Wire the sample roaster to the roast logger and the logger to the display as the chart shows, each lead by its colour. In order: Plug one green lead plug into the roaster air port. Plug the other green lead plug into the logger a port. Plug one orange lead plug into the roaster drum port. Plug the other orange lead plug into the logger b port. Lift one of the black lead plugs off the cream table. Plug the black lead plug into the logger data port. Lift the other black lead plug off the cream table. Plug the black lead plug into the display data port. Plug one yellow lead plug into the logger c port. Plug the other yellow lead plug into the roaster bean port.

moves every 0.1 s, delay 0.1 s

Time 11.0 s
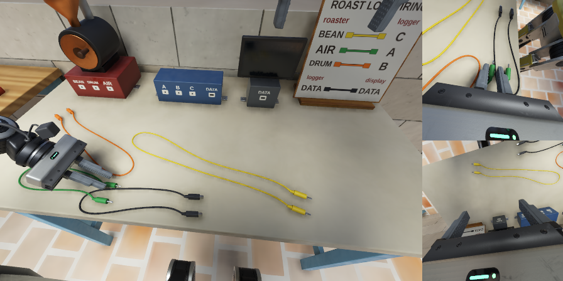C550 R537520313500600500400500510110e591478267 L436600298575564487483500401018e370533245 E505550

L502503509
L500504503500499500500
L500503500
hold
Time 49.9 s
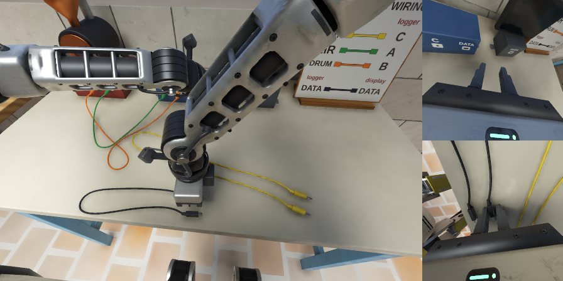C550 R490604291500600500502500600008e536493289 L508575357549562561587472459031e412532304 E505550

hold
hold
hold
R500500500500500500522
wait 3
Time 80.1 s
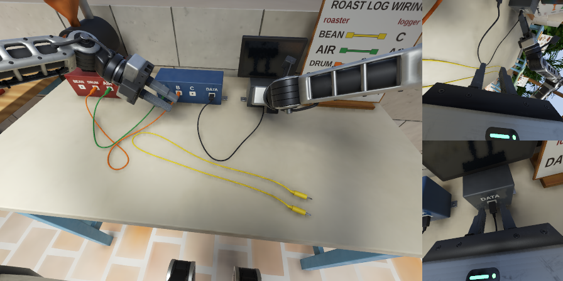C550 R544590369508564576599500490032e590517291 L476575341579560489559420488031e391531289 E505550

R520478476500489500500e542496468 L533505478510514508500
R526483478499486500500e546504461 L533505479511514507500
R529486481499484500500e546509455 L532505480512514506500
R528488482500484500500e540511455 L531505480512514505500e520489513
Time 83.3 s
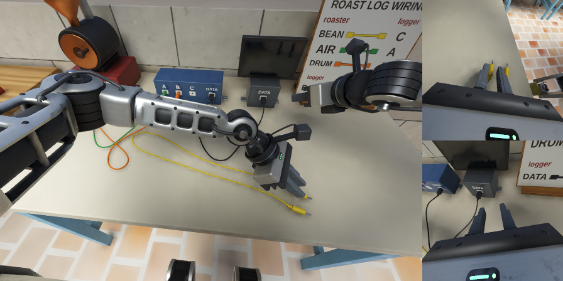C550 R562575352481564574597500525032e620518261 L553598291570564468459499409019e443548310 E505550

R500500500 L498508493
L495504489
L496503492e499495501
L499504497
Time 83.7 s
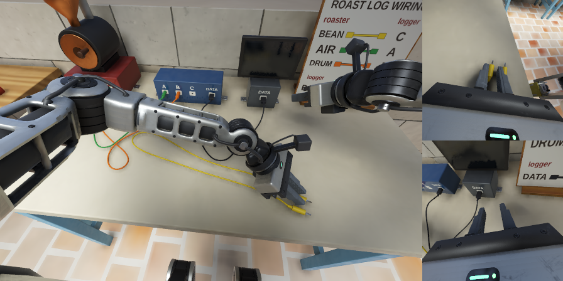C550 R562575352481564574597500525032e620518261 L553601288570564468459500409019e444549310 E505550

hold
hold
hold
L500500500500500500482
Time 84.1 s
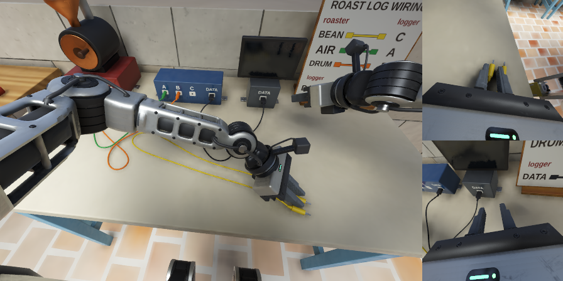C550 R563576352481564574597500525032e620518261 L553602288570564468459500409019e444549310 E505550

hold
hold
hold
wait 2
L497487503500495500500
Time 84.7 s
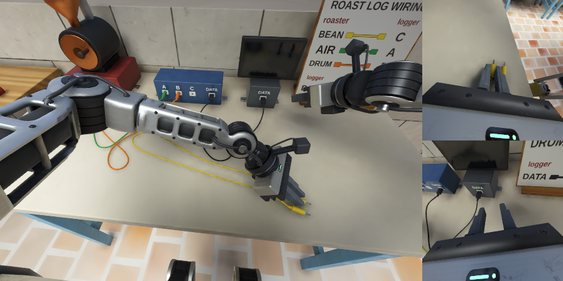C550 R563576352481564574597500525032e620518261 L553602288570564468459500409011e444549310 E505550

L494475507500490500500
L488471513501486501500
L482475519500483500500
L476484525499481500500
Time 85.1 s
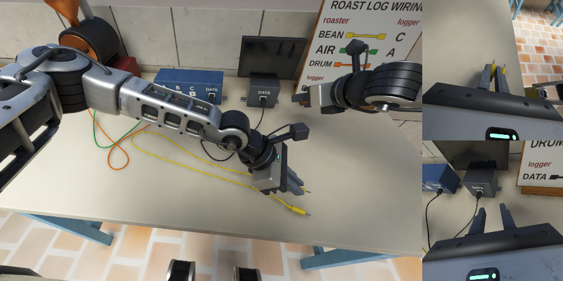C550 R562576352481564574597500525032e620518261 L548591293575564483478500402011e438535312 E505550

L472494529499480500500
L471498531500480500500
L470498532500481500500
L470498532500481500500
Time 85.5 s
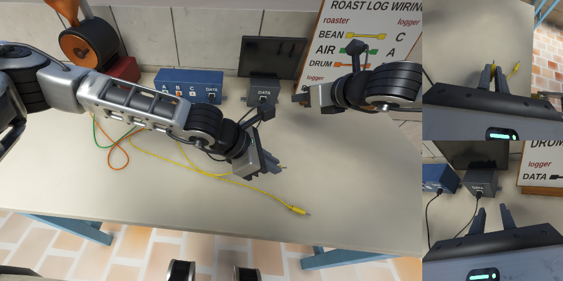C550 R563576352481564574597500525032e620518261 L537590304577564502503500400011e427537309 E505550

L470499532500480500500
L470499531500480500500e474509488
L470499531500481500500
L470499532500481500500
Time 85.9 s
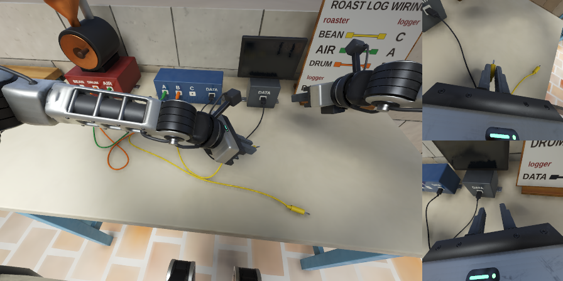C550 R563576352481564574597500525032e620518261 L524588318573564524532500405011e414542304 E505550

L470499532500481500500
L470498531500481500500
L470498531500481500500e489501492
L470499532500480500500
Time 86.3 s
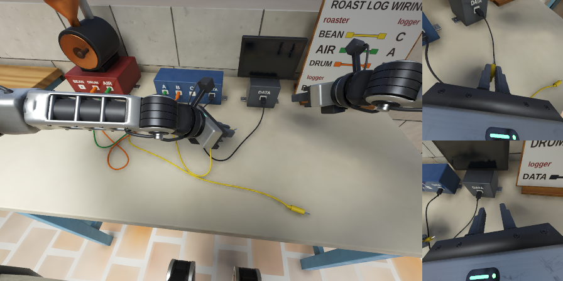C550 R563575352481564574597500525032e620518261 L509588333562564546560499420011e404544298 E505550

L470499532500480501500
L470499531500481501500
L470498531500481500500
L470498531500481500500
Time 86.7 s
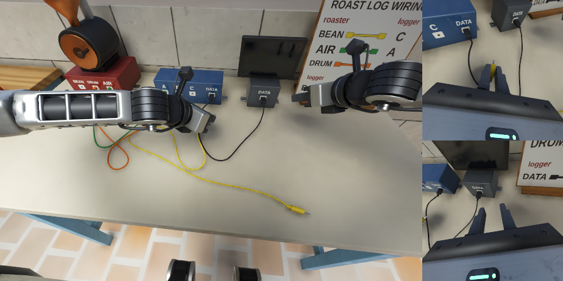C550 R563575352481564574597500525032e620518261 L498587345548564560578499437011e402545297 E505550

L470498531500481500500e499500499
L473500532500480500500e504499503
L476503532501480500500e507501505
L483507532501481500500
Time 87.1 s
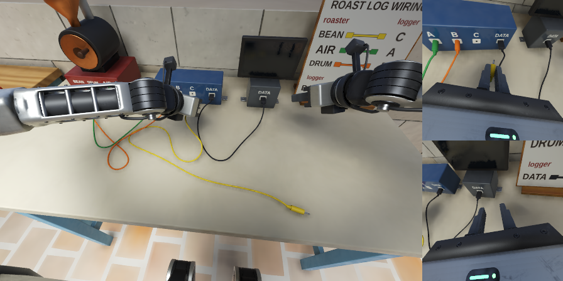C550 R563576352481564574597500525032e620518261 L485587360527564572594499466011e402546297 E505550

L489511531500482501500
L495512526500485501500
L499511518500489500500
L501507509500494500500
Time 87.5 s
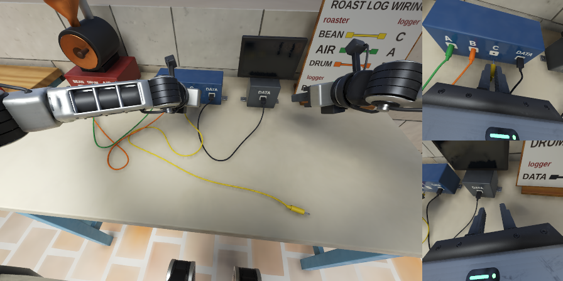C550 R562576352481564574597500525032e620518261 L482592371511564576599500486011e409549300 E505550

hold
hold
hold
L500500505
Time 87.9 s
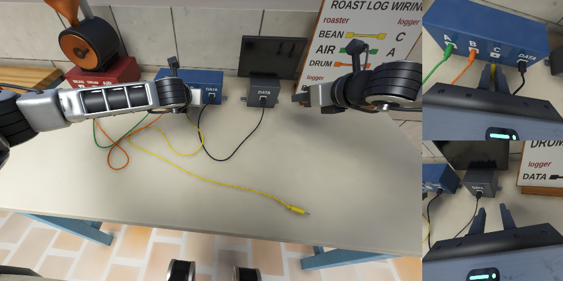C550 R562576352481564574597500525032e620518261 L482593372508564576599500490011e412550301 E505550

L501499509501500500500
L502498510
L502499509
L501500510
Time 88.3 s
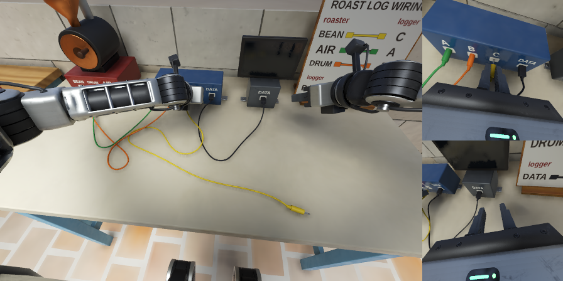C550 R562576352481564574597500525032e620518261 L482593376508564577599500490011e414550302 E505550

L501499511
L501499512
L501499512
hold
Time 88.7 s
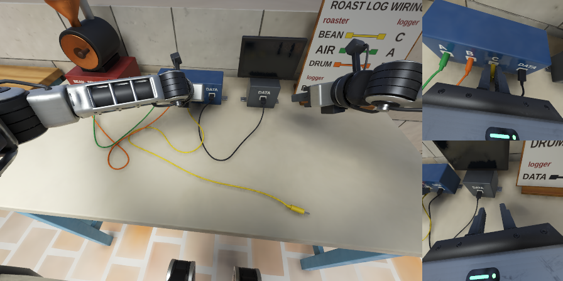C550 R563575352481564574597500525032e620518262 L483593379508564576599500490011e415550303 E505550

hold
L499499502
L499499498
hold
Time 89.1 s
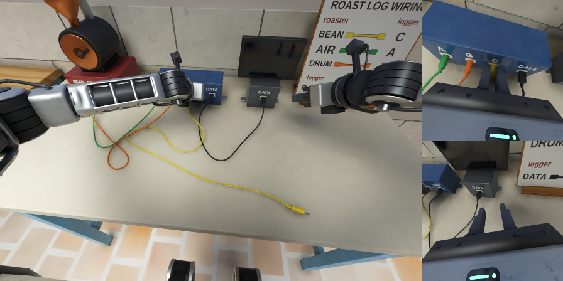C550 R562576352481564574597500525032e620518261 L483593379508564577599500489011e415550303 E505550

hold
L500499498
hold
L500499498500499500517
hold
L500500498500500500500
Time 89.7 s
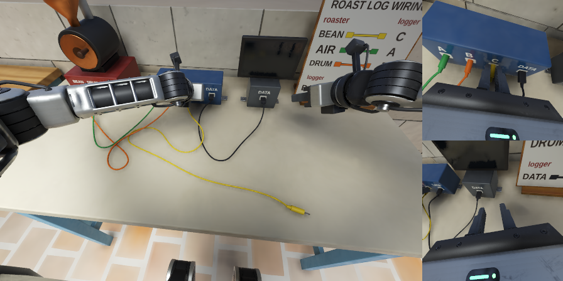C550 R562576352481564574597500525032e620518261 L483593379508563577600500490022e415550303 E505550

hold
hold
hold
L499490491
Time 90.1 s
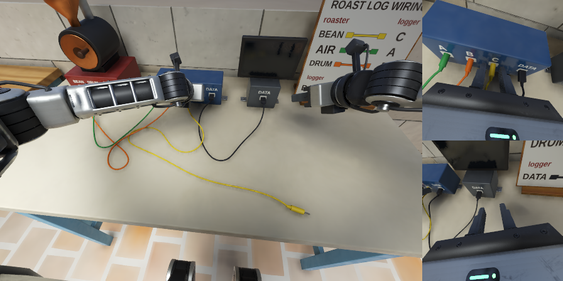C550 R563576352481564574597500525032e620518261 L483593378508563577600500490028e415550303 E505550

L499480481500501500500e489488498
L505476472500506500500
L512482466500511500500
L518490465500515500500
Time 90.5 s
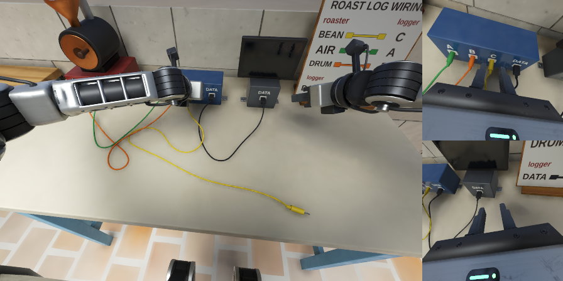C550 R563576352481564574597500525032e620518261 L484585369512563576599500484028e409546301 E505550

L521497467500518500500
L523502468499519500500
L523503469499519500500
L524502469500519500500e495497498
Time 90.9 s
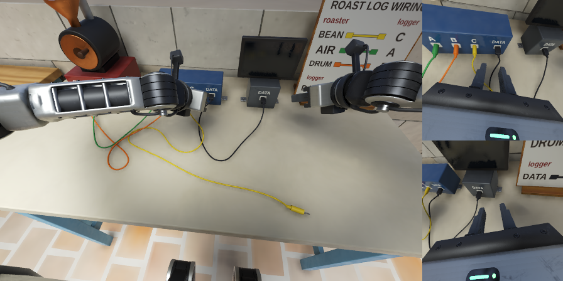C550 R563576352481564574597500525032e620518261 L493584355532564570591500459028e405546299 E505550

L523501469500519500500
L523501469500519500500
L524501469500519500500
L524501469500519500500
